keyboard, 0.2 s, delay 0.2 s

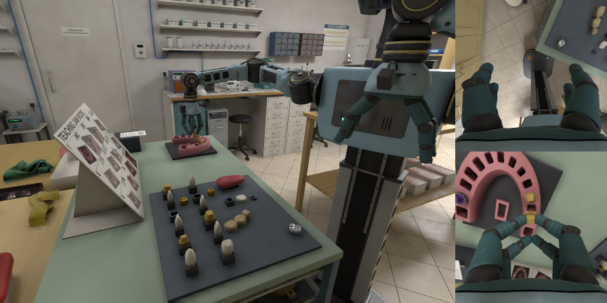R -156 307 1000, 0 100 0, 69 0 -73, 9, tips 18 -13 131, 19 12 131, -19 7 129, -19 -5 129. L 275 139 392, 0 100 0, -69 0 72, 112, tips 19 66 131, 19 -66 131, -19 -66 131, -19 66 131. Base. Camera 418, 0 37 93, 100 0 0

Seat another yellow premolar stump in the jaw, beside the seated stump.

R> d1 f7 s1 x9
